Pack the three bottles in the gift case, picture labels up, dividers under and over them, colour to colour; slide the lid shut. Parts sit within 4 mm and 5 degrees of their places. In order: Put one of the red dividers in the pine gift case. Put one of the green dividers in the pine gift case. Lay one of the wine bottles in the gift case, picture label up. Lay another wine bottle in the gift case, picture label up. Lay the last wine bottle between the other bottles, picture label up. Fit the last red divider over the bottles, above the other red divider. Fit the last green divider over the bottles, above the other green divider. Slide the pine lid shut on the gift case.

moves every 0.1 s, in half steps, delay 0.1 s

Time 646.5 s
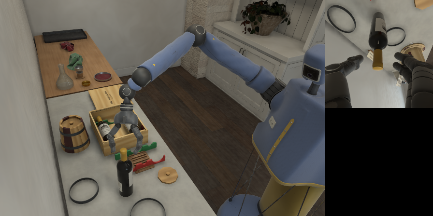C536 R466698446499581442600497494091t500442677i515556679m485556679e553605571

R517472531491516506500
R528498526484526510500e519516588
R539532517480536514500
R551554509476542518500
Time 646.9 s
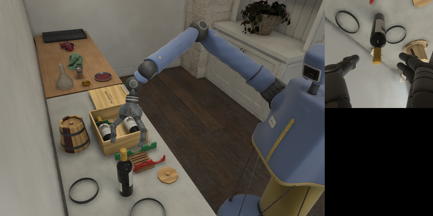C536 R468693453489578438599500483107t500434677i515564678m485564678e558603585

R558570502473544518500
R558576502474542517500e497568568
R558580499476542518500e488570545
R554580497474542520500e477578525
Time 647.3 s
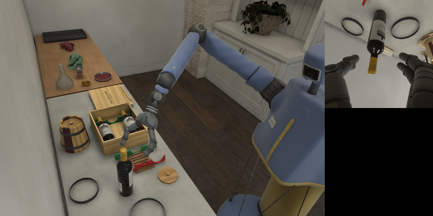C536 R478707454460563434588507453108t500434677i515564678m485564678e560615603

R548584497474542520500e465590507
R541584496473542518500e455604488
R533582490474542520500e446616469
R517574486476542518500e444622452
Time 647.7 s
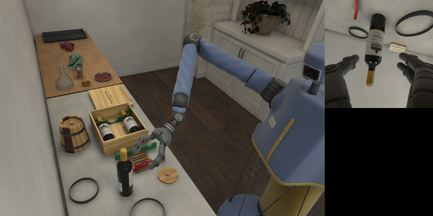C536 R487724454433544440568506427108t500434677i515564678m485564678e553631604

R504564482477540517500e445614433
R494544483483530514500e458588443
R492526489490518510500e476562459
R493510493494508506500
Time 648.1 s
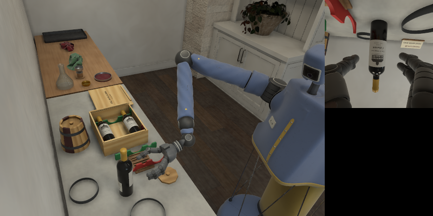C536 R489737452415527456546500411108t500434677i515564678m485564678e543653593

hold
hold
R501496496501500501500
hold
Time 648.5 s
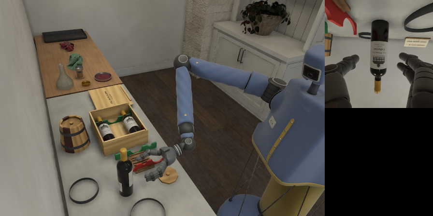C536 R487739451412524458543499410108t500434677i515564678m485564678e541657590

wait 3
R501496499
hold
hold
R500498497t500503500
R493500496t500507500i500496500m500496500
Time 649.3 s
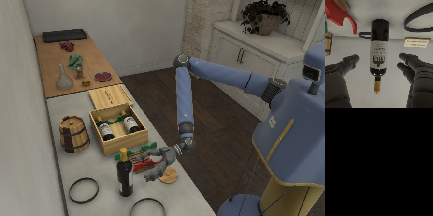C536 R487738451412524458543499410108t500434677i515564678m485564678e541657589

R485502490
R470504481t500503500i500496500m500496500
R461504477501498501500i500496500m500495500e494510486
R468506481i500496500e494504486
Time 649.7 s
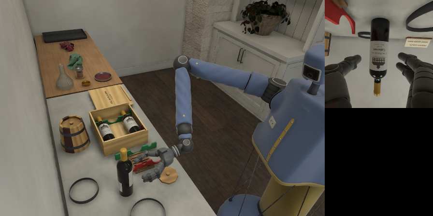C536 R483739449412524458543499410098t500440677i515561678m485561678e540659588

R479500487500498500500t500501500i500496500m500496500
R490500493t500503500
Rt500505500i500496500m500495500
Rt500501500i500499500m500499500
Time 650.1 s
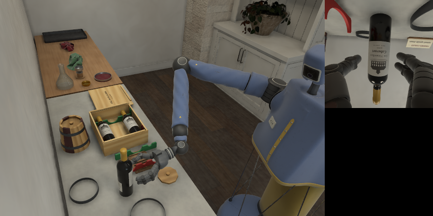C536 R478740447413524458544500410094t500441677i515557678m485557678e540659586

Rt500504500i500496500m500496500
Rt500501500m500498500
R496498496i500498500
R487502490t500510499i500492499m500491499
R476504484t500503500i500498500m500498500
